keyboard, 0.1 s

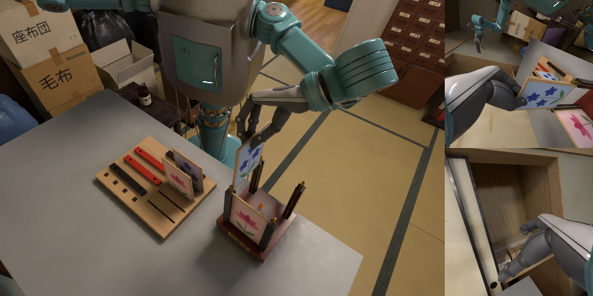R -507 210 622, -14 45 -88, -93 -36 -4, 96, tips 15 -12 123, 21 106 124, 4 106 125. L 69 371 332, -36 87 -34, 78 9 -62, 0, tips 15 -39 124, 23 -52 126, 6 -54 125. Base. Camera 690, 2 77 64, 100 -3 0

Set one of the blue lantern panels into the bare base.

L> f1
